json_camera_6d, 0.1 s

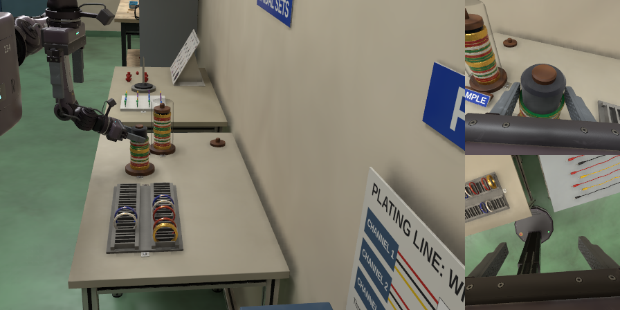R -340 -147 1104, -5 92 39, -6 38 -92, 110. L -350 -70 1990, 81 27 51, 40 38 -83, 68. Base. Camera 858, 5 -92 -39
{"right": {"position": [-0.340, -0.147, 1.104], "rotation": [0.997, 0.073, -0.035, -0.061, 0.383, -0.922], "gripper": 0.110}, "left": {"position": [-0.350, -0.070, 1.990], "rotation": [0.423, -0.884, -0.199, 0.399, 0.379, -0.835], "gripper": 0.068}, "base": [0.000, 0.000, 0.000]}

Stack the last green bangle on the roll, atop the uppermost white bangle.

{"right": {"position": [-0.340, -0.147, 1.104], "rotation": [0.997, 0.073, -0.036, -0.061, 0.384, -0.921], "gripper": 0.110}, "left": {"position": [-0.350, -0.071, 1.990], "rotation": [0.424, -0.883, -0.199, 0.399, 0.380, -0.834], "gripper": 0.086}, "base": [0.000, 0.000, 0.000]}
